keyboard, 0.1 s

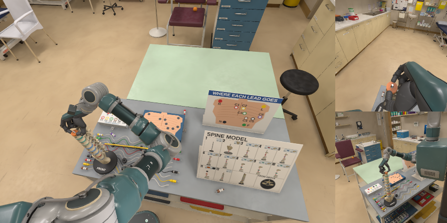R -412 607 324, -14 86 -49, -97 -2 24, 12, tips 18 28 107, 18 64 108, 6 45 63, -10 43 56, -22 42 51. Base. Camera 969, -4 82 58, 100 5 0

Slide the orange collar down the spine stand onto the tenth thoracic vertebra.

> d1 r1 w1 x12
